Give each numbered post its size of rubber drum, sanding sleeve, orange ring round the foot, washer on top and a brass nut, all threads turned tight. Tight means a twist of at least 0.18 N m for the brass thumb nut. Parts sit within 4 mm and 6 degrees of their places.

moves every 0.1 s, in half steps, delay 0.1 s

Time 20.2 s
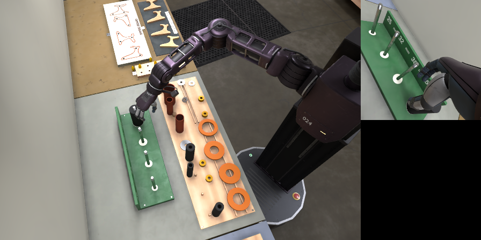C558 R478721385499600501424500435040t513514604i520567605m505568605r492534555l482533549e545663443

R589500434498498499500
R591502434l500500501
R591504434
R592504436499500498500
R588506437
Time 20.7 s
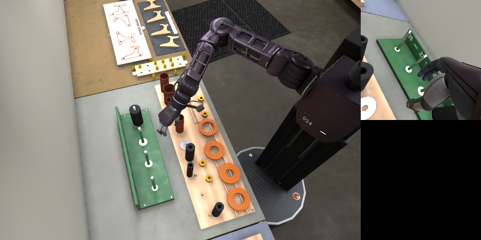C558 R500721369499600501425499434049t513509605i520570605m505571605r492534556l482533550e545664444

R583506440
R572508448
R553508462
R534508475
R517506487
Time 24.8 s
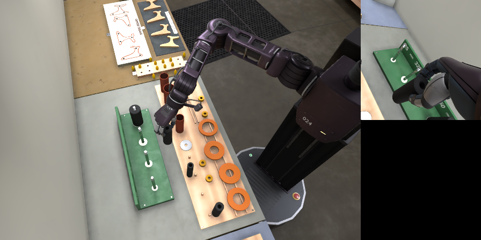C558 R489707366501600500425501434031t513518604i520561605m505561605r491534548l482534544e541660439

R408438529
R413454530
R417468528r499501499l500501499
R437492520
R464510511
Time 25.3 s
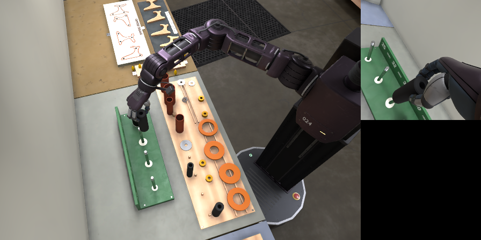C558 R467697373501600500425500434031t512518604i520561605m505561605r491535547l482535543e537656430

R487518506
R499510502
hold
hold
hold
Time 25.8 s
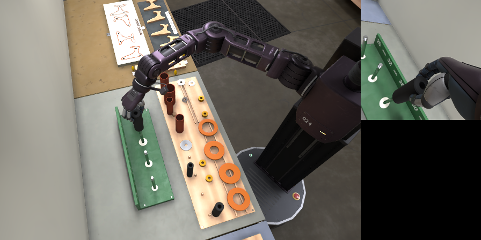C558 R465699374500600500425500434031t512518604i520561605m505561605r491536547l482535542e536656429

hold
hold
R504496499
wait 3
R502498501499500498500
R502500501499502496500
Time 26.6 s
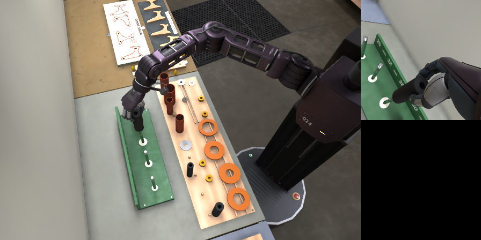C558 R465699374500600500425500434031t512518604i520561605m505561605r491536547l482535542e536656429

R502504499
R502506499
R504508499
R504510499
R504510499
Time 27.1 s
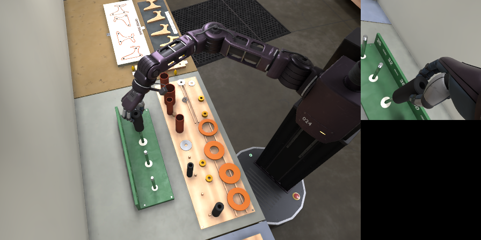C558 R465701374502600500424501435031t512518604i520561605m505561605r491536547l482535542e536657429

R502508499
hold
hold
hold
R504514499
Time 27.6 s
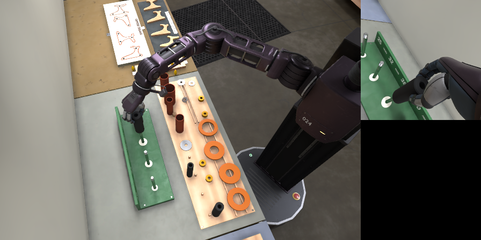C558 R465703374502600500424501435031t512518604i520561605m505561605r491536547l482535542e536657429

R504532499
R504554501
R504568499
R504576499e495518491
R502576499e494514487
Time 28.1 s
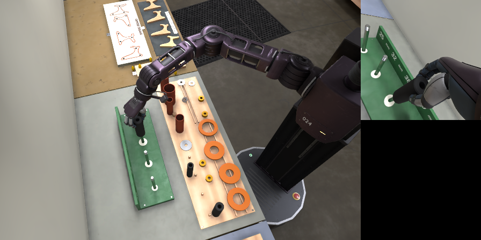C558 R465716374502600500424501435031t512518604i520561605m505561605r491536547l482535542e535661428

R502566499
R504556501
R504540501
R504526499
R504512499
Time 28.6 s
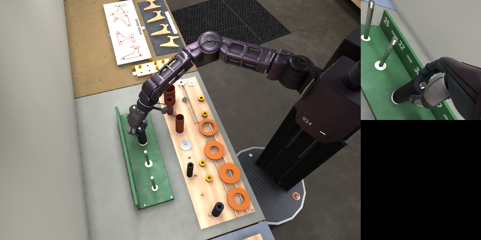C558 R465731374502600500424501435031t512518604i520561605m505561605r491536547l482535542e534665425

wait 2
Rt501509498i500495499m500496499
Rt501500500i500499500m500499500
Rt500498500i500502500m500502500
Rt500496500i500504500m500504500
Rt500492500i500508500m500508500r500500501l500500501
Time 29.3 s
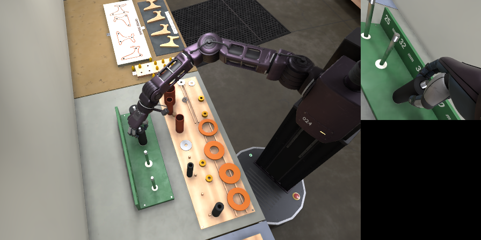C558 R465732374502600500424501435035t512515605i520563605m505563605r491536547l482535542e534665425

Rm500508500r501497503l500498504
Rt501496500i500504500m500504500r500499505l500499503
Rr500499503l501499505
Rr500500502
Rr500501503l501499503
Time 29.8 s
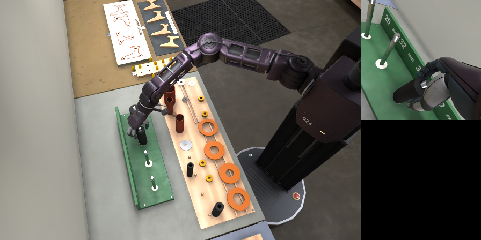C558 R465732374502600500424501435048t513509605i520569605m505569605r492534551l482533548e534665425

Rr500501503l500499502
Rl500500501
Rl500500501
R502496499r500499501
R502478499
R505456496t500505500i500495500m500495500r500499501
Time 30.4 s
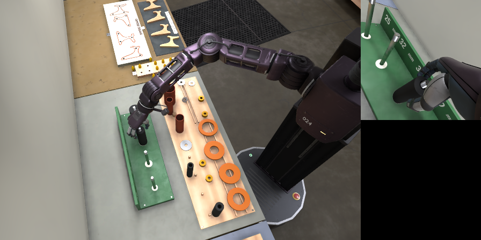C558 R465731374502600500424501435048t513509605i520569605m505569605r492534555l482533550e534665426

R516446489
R531448478t500505500i500495500
R558464462t500503500i500498500
R580478445t500509499i500496500m500496500r500500498l500500499
R594490435t500503500i500498500m500499500r500501500l501500500
